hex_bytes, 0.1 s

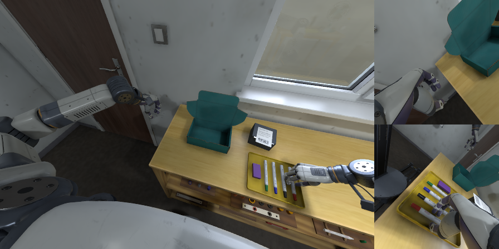R 491 610 177, -4 100 2, -93 -5 35, 22, tips 16 28 124, 24 66 126, 6 65 125, -10 40 66, -21 39 60. L -166 439 455, 0 100 0, -45 0 -89, 26, tips 15 -26 124, 23 -67 125, 6 -68 125, -10 -40 66, -22 -39 59. Base. Camera 629, 0 75 66, 100 0 0

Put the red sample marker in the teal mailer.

800800800800800800DB57FE81F7FE8007D38008007E0800800800800800800800800800800800800800B9C800800800800800800800800800800800800800800800800800800
